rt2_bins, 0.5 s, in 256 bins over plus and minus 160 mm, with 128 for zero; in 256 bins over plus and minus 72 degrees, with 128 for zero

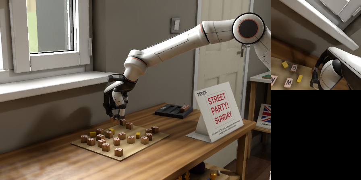R 818 13 804, 1 0 -100, 87 -49 0, 6, tips 25 46 155, 25 85 157, 9 63 92, -14 59 82, -31 59 74. Base. Camera 179 1162 1218, 42 -88 -21, -90 -43 1

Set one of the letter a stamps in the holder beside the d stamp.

0 110 101 134 129 129 132 255 128 128 128 128 127 128 128 128 127 128 129 127 128 128 127 128 128 128
